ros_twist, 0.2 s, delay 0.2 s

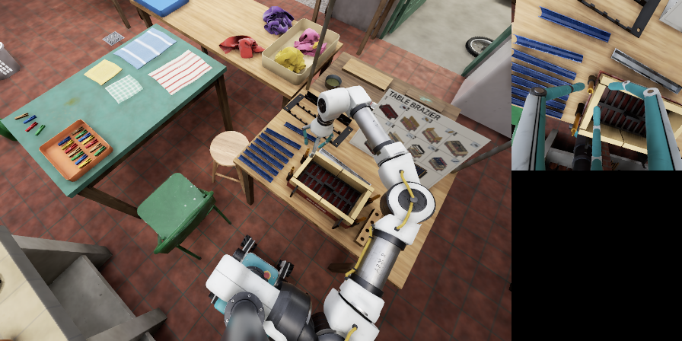R 640 71 149, 2 -2 -100, -26 -97 1, 55, tips 0 -34 199, 29 17 199, -30 17 199. Base. Camera 106 29 969, 34 22 -91, 53 -85 0

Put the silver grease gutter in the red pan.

twist: {linear: {x: 0.050, y: -0.149, z: -0.004}, angular: {x: -0.02, y: 0.07, z: -1.25}}
gripper: {position: 0.055}
thumb: {thumb_x: 0.000, thumb_y: 0.000, thumb_z: 0.000}
index: {index_x: 0.000, index_y: 0.000, index_z: 0.000}
middle: {middle_x: 0.000, middle_y: 0.000, middle_z: 0.000}
cmd_vel: {linear: {x: 0.000, y: 0.000}, angular: {z: 0.00}}
